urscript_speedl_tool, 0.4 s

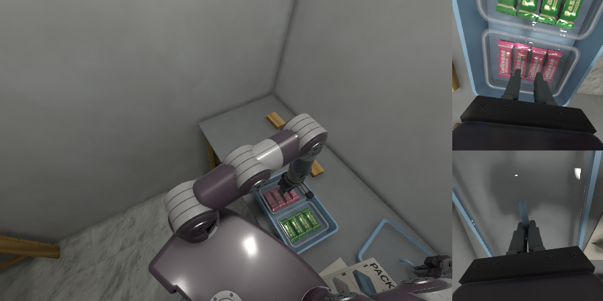R 752 869 13, 1 100 -1, -77 0 -64, 11. L 276 839 337, 1 100 0, -91 1 -42, 29. Base. Camera 940, 0 83 56, 100 0 0

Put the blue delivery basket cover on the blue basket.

speedl(in_tool([-0.068, 0.000, -0.197, 0.01, 0.00, 0.02]), a=5) # right
rq_move(255) # right
speedl(in_tool([-0.113, -0.038, -0.249, 0.00, 0.00, 0.64]), a=5) # left
rq_move(175) # left
set_base([0.000, 0.000, 0.000])
